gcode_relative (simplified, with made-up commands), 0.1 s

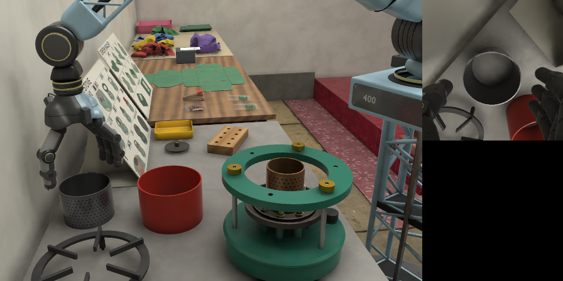R 797 -322 128, 0 0 -100, -96 -28 0, 129, tips 0 -77 176, 30 75 178, 0 75 178, -30 75 178. Base. Camera 967 553 540, -46 -79 -39, -86 51 -3

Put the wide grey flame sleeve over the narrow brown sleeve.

G91 G1 X0.0 Y0.0 Z0.0 A0.0 B0.0 C0.0 S129.4
